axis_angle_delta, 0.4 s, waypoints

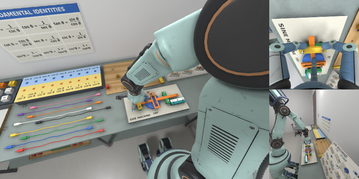R 323 110 53, 7 -11 -99, 85 -52 11, 57, tips 0 -30 134, 26 15 132, -43 24 146. Base. Camera 45 193 635, 53 -13 -84, -24 -97 0

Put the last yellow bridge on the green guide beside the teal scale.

position: 3.2 -3.9 3.0; rotation: 0.21 -0.04 -0.98 11.0; gripper: 4.7; thumb: 0.0 -0.2 -0.1; index: 0.1 0.1 0.0; middle: 1.6 -0.9 -1.3
base: 0.0 0.0 0.0
